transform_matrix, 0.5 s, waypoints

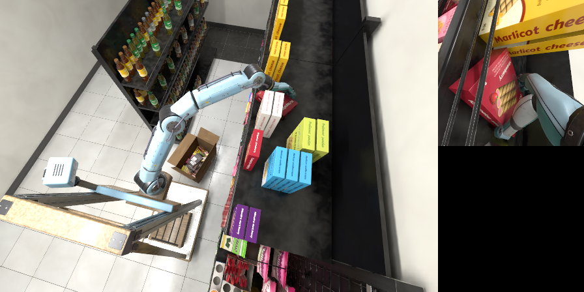R 642 -656 1619, -33 -51 -80, 84 -54 0, 96, tips 16 -13 121, 21 108 122, 4 102 125, -12 102 122, -28 100 105. Camera 46 -499 2352, 38 10 -92, 24 -97 -1
matrix: 0.429 0.841 -0.328 0.642 0.671 -0.540 -0.508 -0.656 -0.604 -0.002 -0.797 1.619; gripper: 0.096; thumb: 0.016 -0.013 0.121; index: 0.021 0.108 0.122; middle: 0.004 0.102 0.125; ring: -0.012 0.102 0.122; little: -0.028 0.100 0.105

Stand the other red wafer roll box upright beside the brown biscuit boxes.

matrix: 0.313 0.880 -0.358 0.648 0.565 -0.476 -0.674 -0.664 -0.763 0.009 -0.646 1.646; gripper: 0.089; thumb: 0.014 -0.008 0.122; index: 0.021 0.105 0.123; middle: 0.004 0.090 0.126; ring: -0.012 0.098 0.122; little: -0.028 0.100 0.104
